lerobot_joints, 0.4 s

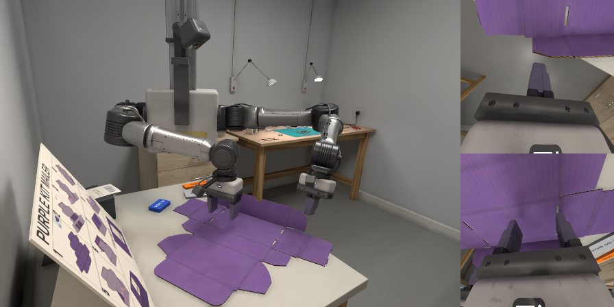R joints 94 -8 -100 67 -82 82 -70, 524 151 48, 0 0 -100, -58 -82 0, 62. L joints 109 68 -119 99 101 -62 -21, 529 413 50, 20 -21 -96, -74 -68 -1, 0. Torso joints 393. Base. Camera 1232 89 437, -95 10 -29, 9 99 4
{"right_j1.pos": 94.1, "right_j2.pos": -8.0, "right_j3.pos": -99.8, "right_j4.pos": 67.0, "right_j5.pos": -82.3, "right_j6.pos": 82.0, "right_j7.pos": -70.4, "right_grip.pos": 66, "left_j1.pos": 109.3, "left_j2.pos": 68.5, "left_j3.pos": -119.3, "left_j4.pos": 99.2, "left_j5.pos": 101.0, "left_j6.pos": -61.7, "left_j7.pos": -21.3, "left_grip.pos": 0, "t1.pos": 393.4, "forward.pos": 0.0, "left.pos": 0.0, "turn_left.pos": 0.0}

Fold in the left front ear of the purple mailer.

{"right_j1.pos": 94.0, "right_j2.pos": -8.0, "right_j3.pos": -99.8, "right_j4.pos": 67.0, "right_j5.pos": -82.3, "right_j6.pos": 82.0, "right_j7.pos": -70.4, "right_grip.pos": 66, "left_j1.pos": 106.0, "left_j2.pos": 66.6, "left_j3.pos": -119.6, "left_j4.pos": 97.4, "left_j5.pos": 101.3, "left_j6.pos": -58.3, "left_j7.pos": -9.0, "left_grip.pos": 0, "t1.pos": 393.5, "forward.pos": -0.1, "left.pos": 0.0, "turn_left.pos": 0.0}
